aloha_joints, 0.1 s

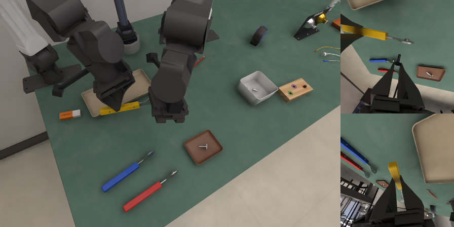R joints 35 -8 121 40 84 -50, 329 -133 941, 31 34 -89, -95 13 -28, 15. L joints 40 38 59 63 83 29, 400 -39 956, 19 -31 -93, 24 94 -26, 15. Camera 638 -136 1390, -44 26 -86, 42 91 6
[0.699, 0.655, 1.032, 1.101, 1.453, 0.508, 0.19, 0.604, -0.143, 2.119, 0.702, 1.463, -0.866, 0.20]

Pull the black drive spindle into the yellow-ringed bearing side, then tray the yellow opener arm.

[0.704, 0.650, 1.043, 1.092, 1.457, 0.517, 0.06, 0.625, -0.163, 2.141, 0.679, 1.513, -0.833, 0.07]
